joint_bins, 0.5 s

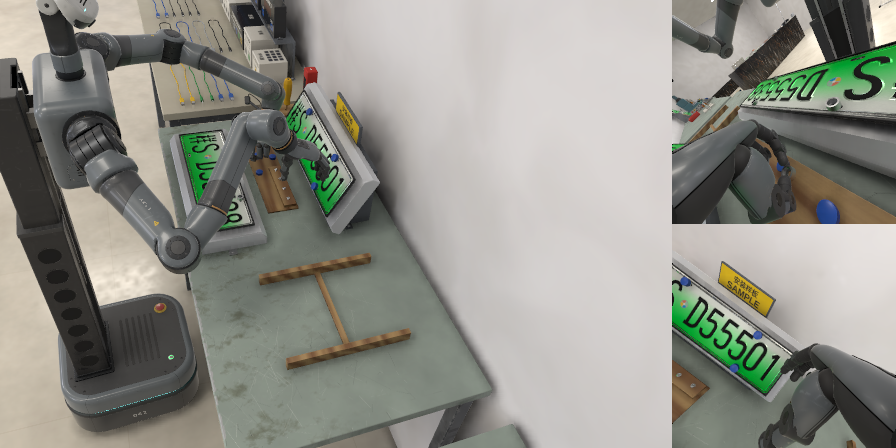R joints 25 56 -11 126 50 -90 44, 560 -250 267, 1 9 -100, 100 1 1, 80, tips 17 -2 124, 28 95 125, 6 95 125, -17 95 121. L joints 64 47 -71 76 119 -76 -91, 549 124 42, -2 -3 -100, 55 84 -3, 5, tips 17 -30 108, 25 -58 109, 6 -43 66, -13 -41 59. Torso joints 721. Base. Camera 129 -1348 1209, 33 65 -69, 92 -37 9

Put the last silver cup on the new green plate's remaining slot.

129 128 128 128 128 128 128 212 128 128 128 128 128 128 128 128 128 128 128 128 125 181 133 212 137 133 149 0 128 128 128 128 128 128 128 128 128 128 128 128 127 128 128 128
